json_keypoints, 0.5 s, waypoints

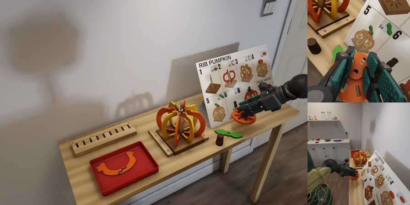R 663 -298 115, 65 34 -68, 46 -89 -1, 25. Camera 195 457 730, 69 -44 -58, -56 -83 -3
{"arm": {"points": [585.0, -338.5, 196.7, 653.2, -277.7, 115.7, 673.6, -317.6, 115.3]}}

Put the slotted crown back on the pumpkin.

{"arm": {"points": [593.1, -167.9, 293.3, 671.9, -126.1, 212.3, 679.4, -145.7, 212.2]}}
